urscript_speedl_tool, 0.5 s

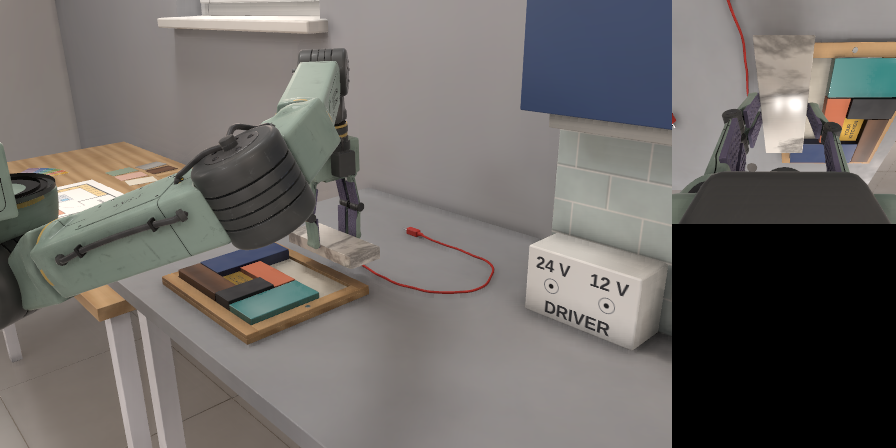R -20 357 941, 1 100 0, -78 1 -63, 59. Base. Camera 442, -1 34 94, 100 4 0

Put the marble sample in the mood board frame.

speedl(in_tool([-0.040, 0.069, 0.033, 0.00, 0.00, 0.00]), a=5)
rq_move(153)
set_base([0.000, 0.000, 0.000])
